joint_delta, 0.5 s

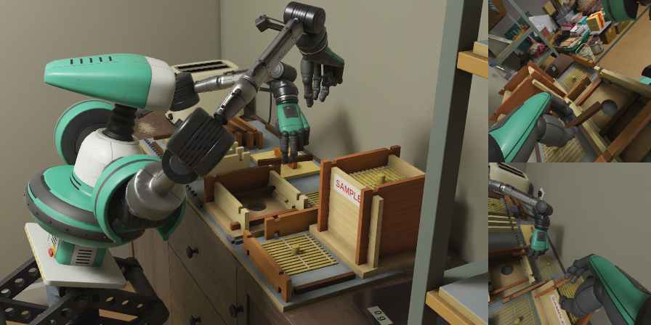R joints 10 133 44 83 140 -82 -8, 497 -248 379, -1 0 -100, 82 57 0, 31, tips 15 24 124, 24 70 125, 6 69 125, -10 40 66, -21 39 59. L joints 120 20 -79 75 122 -81 -46, 542 -47 150, 0 1 -100, 24 97 1, 7, tips 16 -36 124, 23 -59 125, 5 -58 125, -10 -40 66, -21 -39 60. Torso joints 98. Base. Camera -234 -1419 842, 39 82 -41, 90 -43 0

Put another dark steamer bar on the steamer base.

R498501500499500501500501t500500500i500500500m500500500r500500499l500500500 L472478501640499555531493t501489496i499506498m500505498r500499500l500500500 B500500500
